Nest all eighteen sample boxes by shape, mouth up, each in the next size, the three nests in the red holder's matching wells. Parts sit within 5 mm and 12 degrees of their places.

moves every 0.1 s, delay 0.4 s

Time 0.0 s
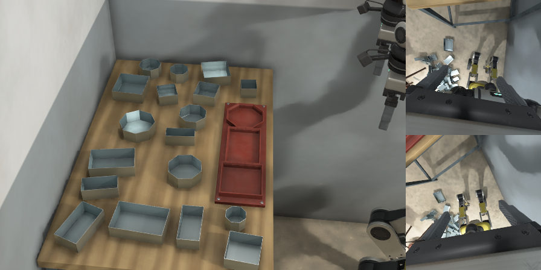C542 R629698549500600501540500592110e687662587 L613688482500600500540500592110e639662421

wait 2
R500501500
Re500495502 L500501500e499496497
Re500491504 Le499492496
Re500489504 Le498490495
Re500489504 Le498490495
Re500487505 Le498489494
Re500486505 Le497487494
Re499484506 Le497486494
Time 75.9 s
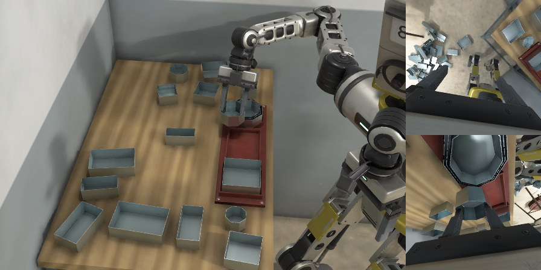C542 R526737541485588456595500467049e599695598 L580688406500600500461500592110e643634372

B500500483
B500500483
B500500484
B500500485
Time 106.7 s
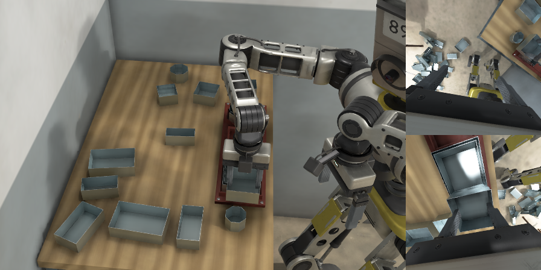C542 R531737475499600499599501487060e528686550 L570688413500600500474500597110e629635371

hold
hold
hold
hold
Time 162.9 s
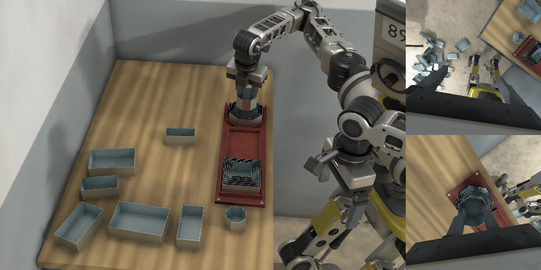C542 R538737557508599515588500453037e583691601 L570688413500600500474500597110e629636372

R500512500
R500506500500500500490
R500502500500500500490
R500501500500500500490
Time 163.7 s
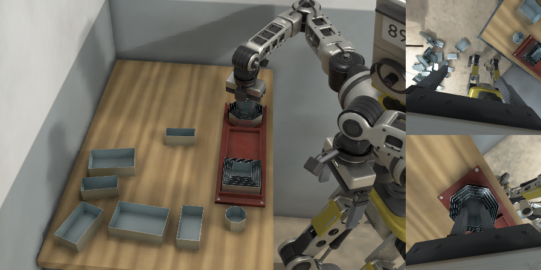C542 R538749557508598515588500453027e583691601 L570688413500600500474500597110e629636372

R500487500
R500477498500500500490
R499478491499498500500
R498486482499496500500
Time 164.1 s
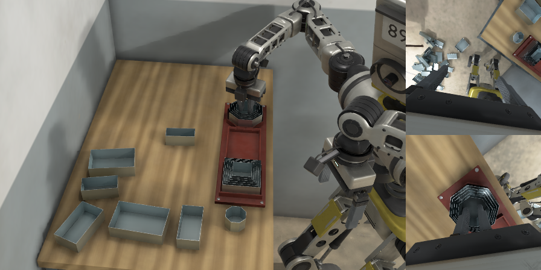C542 R538749557508598515588500453019e583691601 L570688413500600500474500597110e629636372

R495494466499493501500
R493499450498489501500
R492500441497487501500
R492500438497487501500e442504468
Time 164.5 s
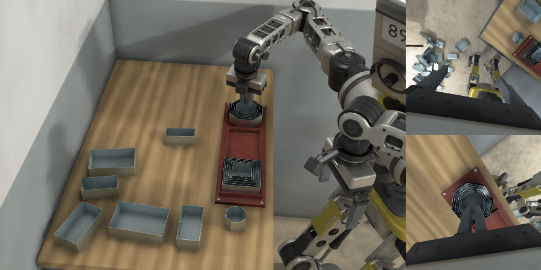C542 R538741553507599515589500455008e580691600 L570688413500600500474500597110e629636372

R492500437497487501500
R491500436496486501500
R491500436496486500500
R492500437496486500500
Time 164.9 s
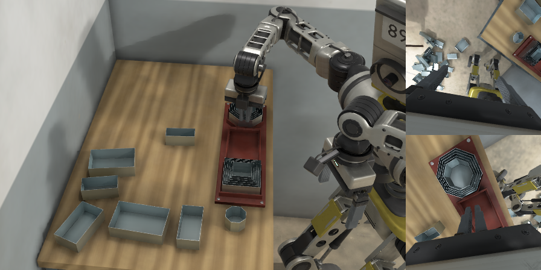C542 R534740529503599512596500471008e557693590 L570688413500600500474500597110e629636372

R492500437496486501500
R491500436496486501500
R491500436497486500500
R491501437497486500500e483499445
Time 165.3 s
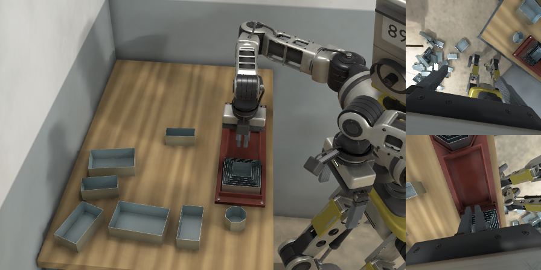C542 R531740502501600508600500492008e537695569 L570688413500600500474500597110e629636372

R491502440496487500500e489499449
R491503445496488500500e494500453
R493505459497491500500
R496505474498494500500
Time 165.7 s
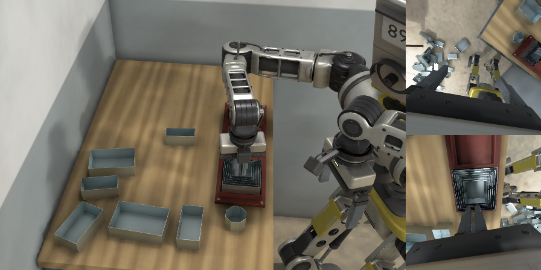C542 R528740474500600504599500513008e526696544 L570688413500600500474500597110e629636372

R497503488
hold
hold
hold
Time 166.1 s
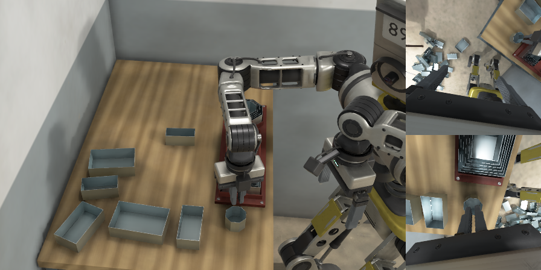C542 R525742456500600501597500526008e525696528 L570688413500600500474500597110e629635371

R501509501
R501519501500499500500
R501525500
R500525500
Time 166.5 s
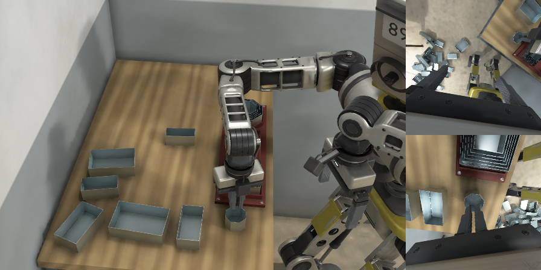C542 R525742455500600500596500527008e525696527 L570688413500600500474500597110e629635371

R500520500
R500513500499500500528
R500507500
hold
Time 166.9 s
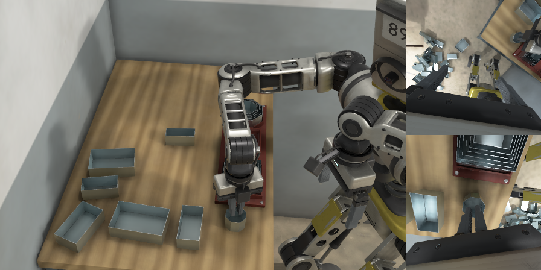C542 R525751455500600500596500527008e525701527 L570688413500600500474500597110e629635371

hold
hold
hold
hold
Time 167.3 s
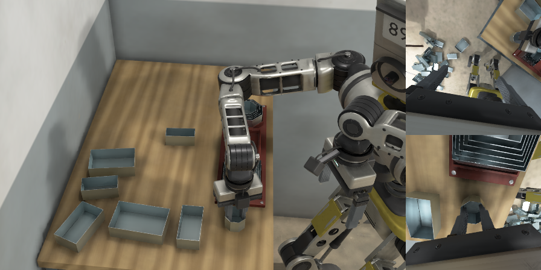C542 R525755455499600499596501527026e526702528 L570688413500600500474500597110e629635371

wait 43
R501501501
R501494501
R500485501
R500473505
R502467513
R503465528
R505470544
R507482557
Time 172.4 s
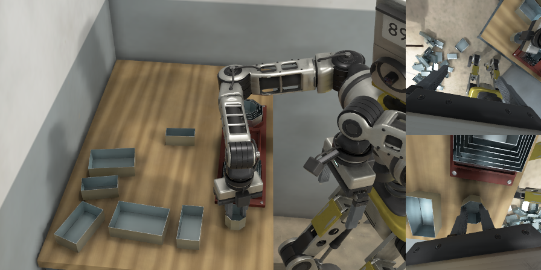C542 R525750456500600499596500528026e525700529 L570688413500600500474500597110e629635371

R508494564
R509500566501499500500
R509501566
R508501566
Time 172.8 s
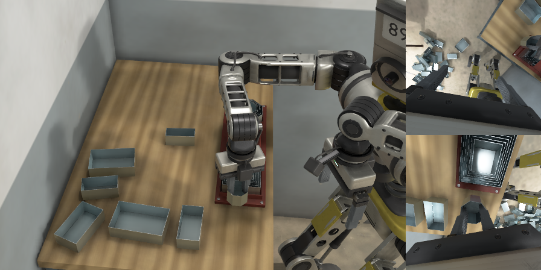C542 R527737470499600499596501527026e527694545 L570688413500600500474500597110e629635371

R508501566
R508501566
R509501566
R509501567501499499500
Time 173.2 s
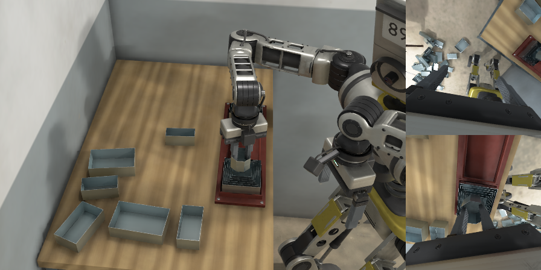C542 R530736498499600499596501528026e539695573 L570688413500600500474500597110e629635371

R508500566
R508500563e566491524
R507500557e559495516
R505500542
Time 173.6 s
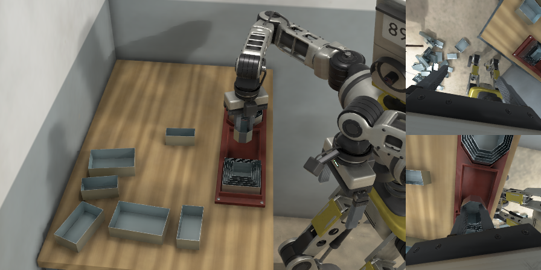C542 R534737526499600499596501528026e565692595 L570688413500600500474500597110e629635371

R503500527
R501501513
hold
R500500500
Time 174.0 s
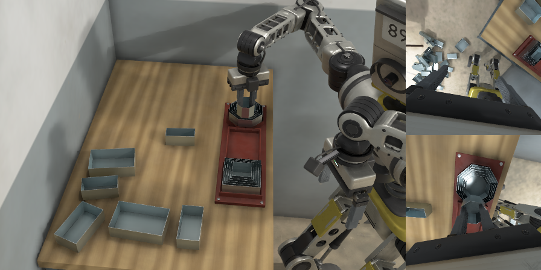C542 R537737552500600499596500529026e590689602 L570688413500600500474500597110e629636372

hold
hold
hold
hold
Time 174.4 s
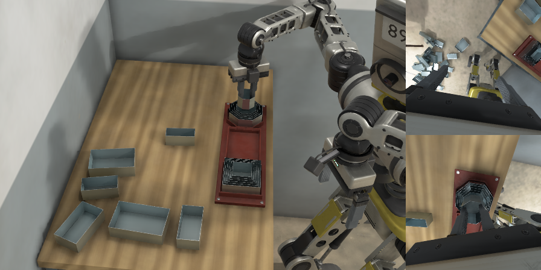C542 R537737557500600500596500529026e593688603 L570688413500600500474500597110e629636372

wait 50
R501504499
R501510499
R501517500
R501522500
R500522500
R500518500
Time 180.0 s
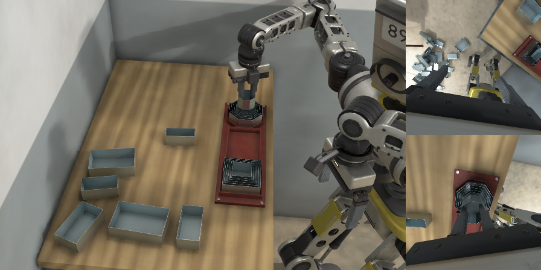C542 R538739556500600500596500529026e593688603 L570688413500600500474500597110e629636372

R500512500
R500506500500500501490
R500502500500500501490
R500501500500500500490
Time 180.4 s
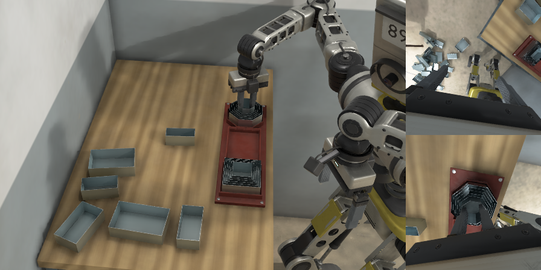C542 R538748556500600500596500529026e593688603 L570688413500600500474500597110e629636372

R500500500500500500493
hold
hold
R500498500
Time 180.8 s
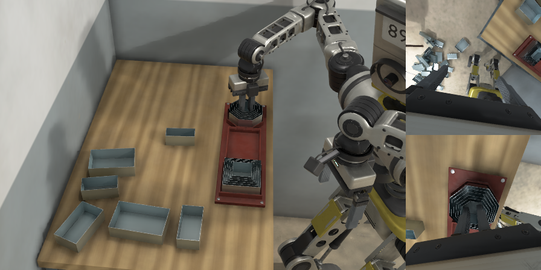C542 R538749556500600500596500529013e593688603 L570688413500600500474500597110e629636372

R500487500
R500477499500499500500
R498479492500496500500
R496488483500492500500
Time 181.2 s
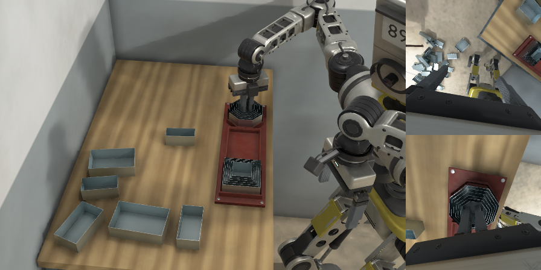C542 R538749556499600500596501529009e594688603 L570688413500600500474500597110e629636372

R492494467500485499500
R488494453500479500500
R485492444500474500500
R485491441500473500500e432509473
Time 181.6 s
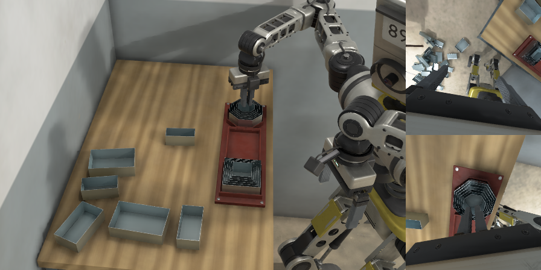C542 R537741553499600500594501535009e590688602 L570688413500600500474500597110e629636372

R485490440500472500500e434505465
R485489441500472500500e439502457
R485489440500472500500e445501453
R485490439499473500500
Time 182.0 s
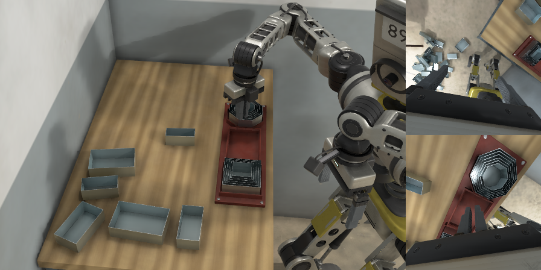C542 R531738530500600500576500565009e564693594 L570688413500600500474500597110e629636372

R485490440499473500500
R485489440499472500500
R485489440500472501500e473486444 Le500501500
R485490440499472501500e479482443
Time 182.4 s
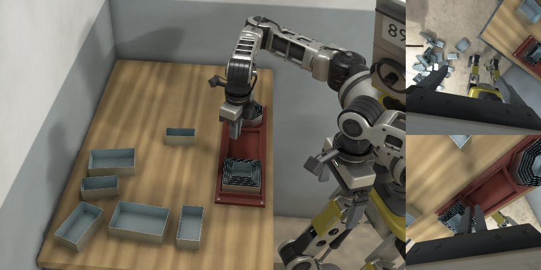C542 R525733505500600500543500590009e540693574 L570688413500600500474500597110e629636372

R486490443499474501500e485485444
R487491448499476500500
R490493461499482500500
R493496475499488501500
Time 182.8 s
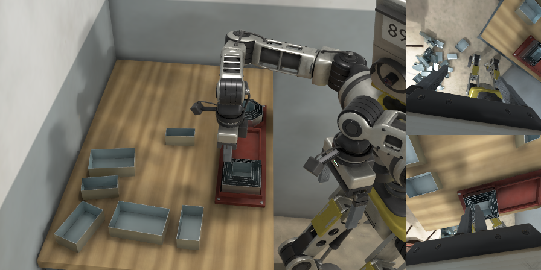C542 R519729479500600500502500600009e528689549 L570688413500600500474500597110e629636372

R496498489
hold
hold
R500500500500500500500
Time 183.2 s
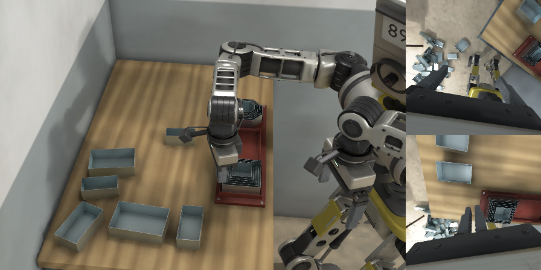C542 R515725461500600500475500597009e525686531 L570688413500600500474500597110e629636372

hold
hold
B500500495
B500500488
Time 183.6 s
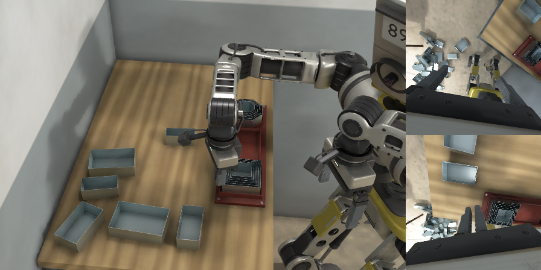C542 R514725461500600500474500596009e525685531 L570688413500600500474500597110e629636372

B500500479
R499500501 B500500471
B500500463
B500500456
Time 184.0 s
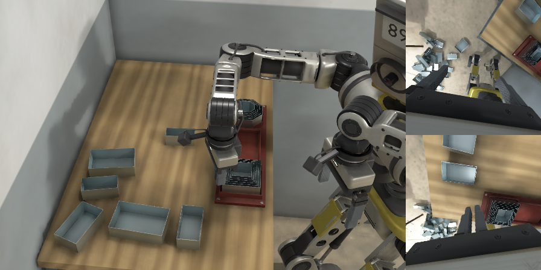C542 R514725462500600500475500597009e526685532 L569688414500600500475500597110e627636372

R500500501 L499500501 B500500449
B500500442
B500500436
B500500431
